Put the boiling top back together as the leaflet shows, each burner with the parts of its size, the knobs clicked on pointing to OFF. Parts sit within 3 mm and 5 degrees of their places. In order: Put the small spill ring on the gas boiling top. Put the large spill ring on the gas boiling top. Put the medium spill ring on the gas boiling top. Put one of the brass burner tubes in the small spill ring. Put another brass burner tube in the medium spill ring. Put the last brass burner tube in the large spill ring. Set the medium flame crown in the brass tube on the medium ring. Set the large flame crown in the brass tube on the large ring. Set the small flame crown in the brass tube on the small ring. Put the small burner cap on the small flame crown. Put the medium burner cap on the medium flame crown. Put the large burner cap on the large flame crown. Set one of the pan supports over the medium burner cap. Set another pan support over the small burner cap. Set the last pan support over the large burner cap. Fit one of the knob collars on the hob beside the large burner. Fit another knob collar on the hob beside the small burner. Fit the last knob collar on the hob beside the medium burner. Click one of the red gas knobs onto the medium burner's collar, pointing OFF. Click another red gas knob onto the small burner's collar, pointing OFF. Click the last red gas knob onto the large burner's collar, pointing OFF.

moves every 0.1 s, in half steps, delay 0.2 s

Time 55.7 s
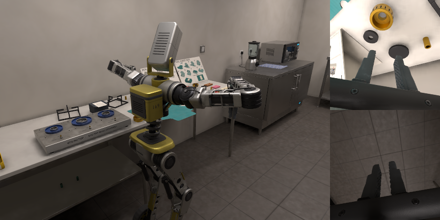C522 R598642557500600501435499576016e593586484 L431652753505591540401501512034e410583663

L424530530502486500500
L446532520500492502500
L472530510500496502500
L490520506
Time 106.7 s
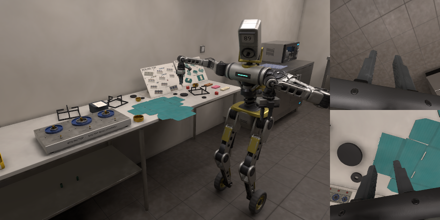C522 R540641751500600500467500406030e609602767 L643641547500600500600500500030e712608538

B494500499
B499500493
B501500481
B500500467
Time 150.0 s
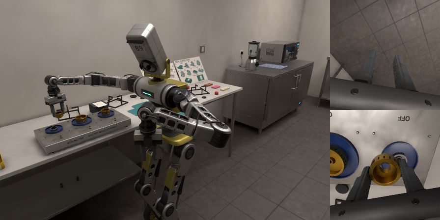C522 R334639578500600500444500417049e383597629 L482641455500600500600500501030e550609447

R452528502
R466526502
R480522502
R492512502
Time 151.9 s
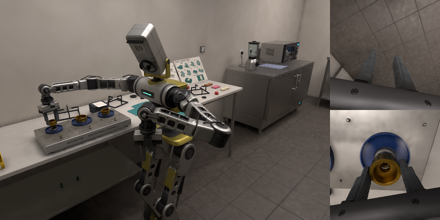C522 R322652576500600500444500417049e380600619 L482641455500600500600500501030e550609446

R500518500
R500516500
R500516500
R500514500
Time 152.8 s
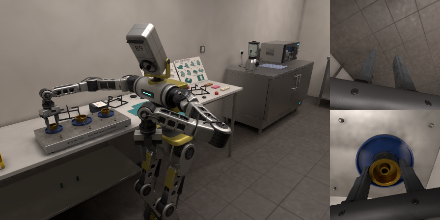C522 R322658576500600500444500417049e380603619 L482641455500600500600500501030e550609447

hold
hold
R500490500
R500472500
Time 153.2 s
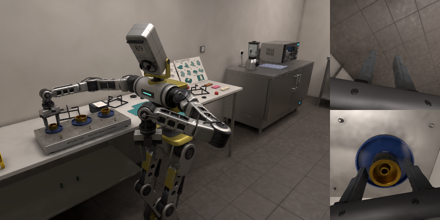C522 R322658576500600500444500417064e380603619 L482641455500600500600500501030e550609446

R504458512500500500506
R510458534
R514468560
R519486584
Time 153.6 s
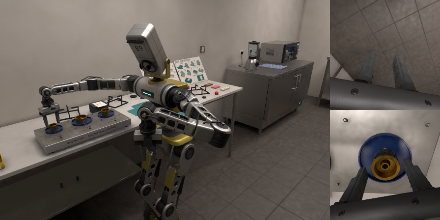C522 R322653577500600500444500417064e380601620 L482641455500600500600500501030e550609447

R523500596
R523510598
R523518596
R523522596
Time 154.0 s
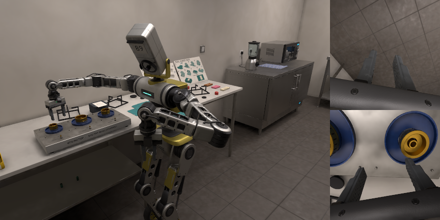C522 R327649594500600500444500417070e386600635 L482641455500600500600500501030e550609446

R523524596
R523526596
R523528594
R523530594
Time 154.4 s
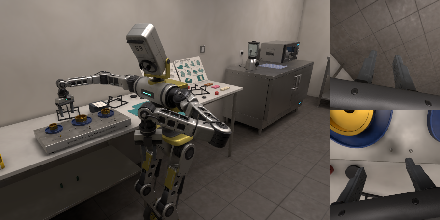C522 R332654618500600500444500417070e398598652 L482641455500600500600500501030e550609447

R521532584
R516536568
R510536544
R506534520
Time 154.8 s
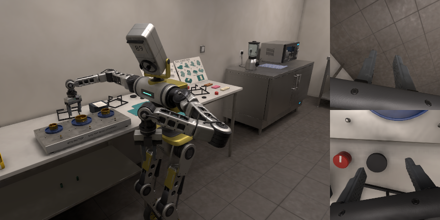C522 R337660636500600500444500417070e405597658 L482641456500600500600500501030e550609447

R502522508
R500510502
hold
hold
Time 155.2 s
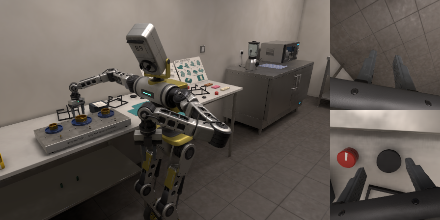C522 R338668643500600500444500417070e406596659 L482641455500600500600500501030e550609447

hold
R494514496
R488528496
R488532496
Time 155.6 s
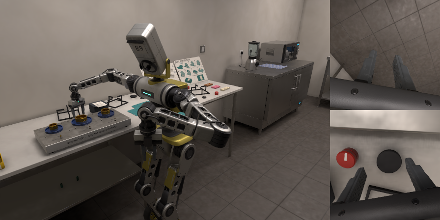C522 R338668642500600500444500417070e406596659 L482641455500600500600500501030e550609447

R492530498
R498524498
R500518500
R500510500
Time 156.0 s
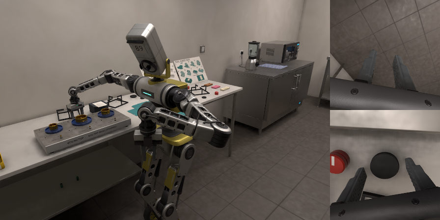C522 R336675642500600500444500417070e403598657 L482641455500600500600500501030e550609446

R500504500
hold
R500500500500500500460
R500500500500500500460
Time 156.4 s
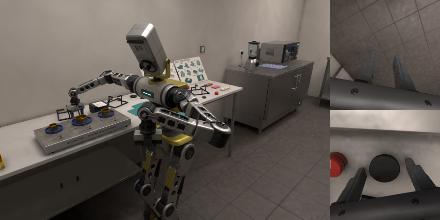C522 R336677642500600500444500417070e403598656 L482641455500600500600500501030e550609446

R500500500500500500460
R500500500500500500490
R500500500500500500490
R500500500500500500490
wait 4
R500480496
R498458490
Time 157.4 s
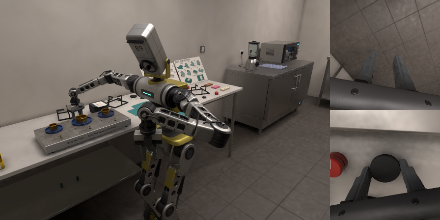C522 R336677642500600500444500417051e403598656 L482641455500600500600500501030e550609446

R494436476
R492424462
R488426444
R484438428
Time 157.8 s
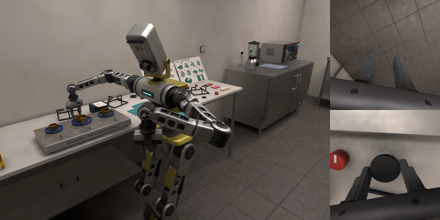C522 R335664636500600500444500417051e403597657 L482641455500600500600500501030e550609446

R483454416
R481466410
R479472408e456502454
R479476406e458498450
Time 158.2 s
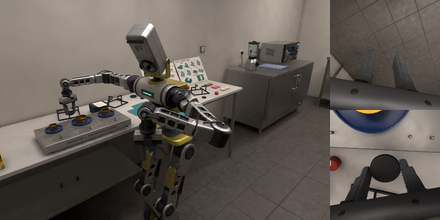C522 R331653619500600500444500417051e396599650 L482641455500600500600500501030e550609447

R481476406e458498442
R481476406
R481476406
R483480410
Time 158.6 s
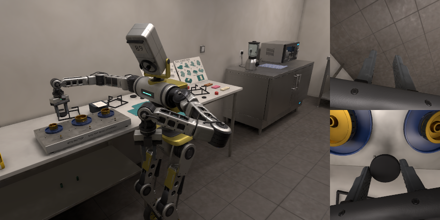C522 R327648600500600500444500417051e389599640 L482641455500600500600500501030e550608447

R482484420
R486490434
R490498454
R494506474
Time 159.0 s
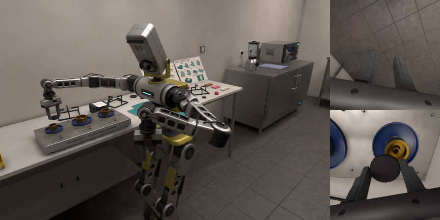C522 R323645580500600500444500417051e381598622 L482641455500600500600500501030e550608447

R498506490
R500502498
hold
hold
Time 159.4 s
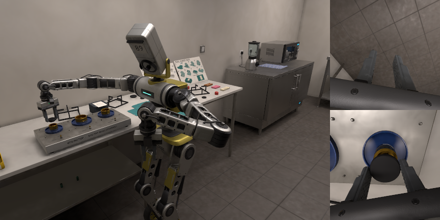C522 R322646577500600500444500417051e380599619 L482641456500600500600500501030e550608447

R500514500
R500528500
R500528500
R500522500
R500516500
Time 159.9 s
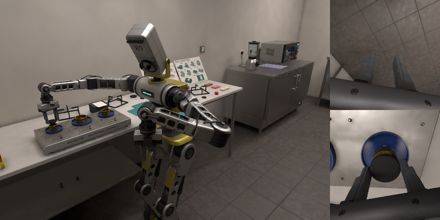C522 R322650576500600500444500417051e380600619 L482641455500600500600500501030e550608447

R500514500
hold
hold
hold
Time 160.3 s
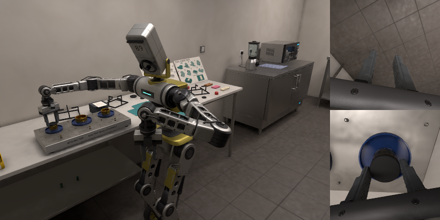C522 R322653576500600500444500417051e380601619 L482641455500600500600500501030e550608447

hold
R500502500500500500515
hold
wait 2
R500490502
